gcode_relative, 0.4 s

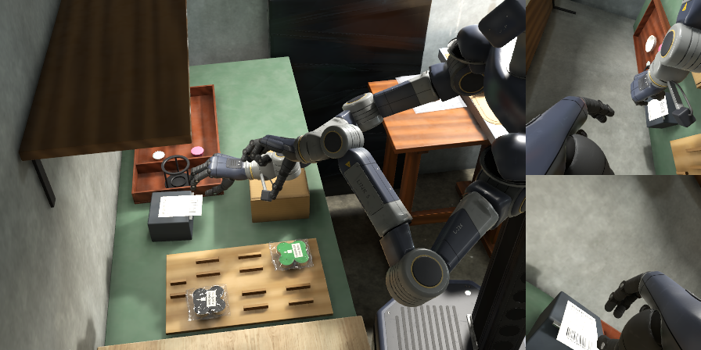R 767 3 135, 67 -3 -74, 74 6 67, 30, tips 15 24 124, 24 69 125, 6 69 125, -10 40 66, -22 39 59. L 595 138 313, 59 22 -78, -54 83 -17, 96, tips 15 12 123, 24 -106 124, 6 -106 125, -10 -40 66, -21 -39 60. Base. Camera 485 1127 1250, 8 -72 -69, -100 -6 -4

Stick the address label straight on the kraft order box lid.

T1 G91 G1 X5.5 Y0.8 Z-31.6 A0.0 B0.0 C0.0 S29.5
T2 G91 G1 X0.0 Y0.0 Z0.0 A0.0 B0.0 C0.0 S95.8
